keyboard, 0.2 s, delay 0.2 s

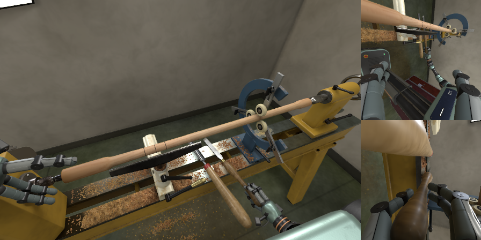R 303 752 291, -44 29 85, -13 -96 26, 28, tips 0 -23 145, 12 22 147, -12 23 147. L -273 361 162, 75 63 20, 60 -77 20, 126, tips 0 75 145, 12 -74 147, -12 -74 147. Base. Head -17 46. Camera 1660, 0 72 70, 100 0 0

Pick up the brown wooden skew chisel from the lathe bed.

R> x9 thumb 0 5 0 index 0 -4 0 middle 0 -6 0
